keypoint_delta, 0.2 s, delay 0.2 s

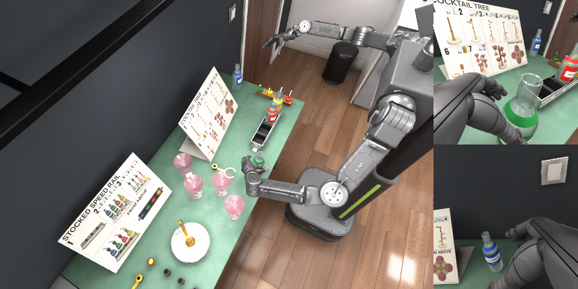R 280 933 1231, -49 64 -59, -77 0 63, 81, tips 13 -11 103, 18 88 105, 3 90 105, -10 90 102, -23 85 87. L 156 1080 592, 53 67 52, 70 0 -72, 74, tips 13 4 104, 17 -81 105, 3 -83 105, -10 -83 102, -23 -79 90. Base. Camera 1205, -2 84 54, 100 3 0

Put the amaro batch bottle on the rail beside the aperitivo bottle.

R500500500t500499500i500501500m500500500r500500500l499503498 L516519514496499503502499496t500504500i500507500m500508500r500508500l500509502 B500500500
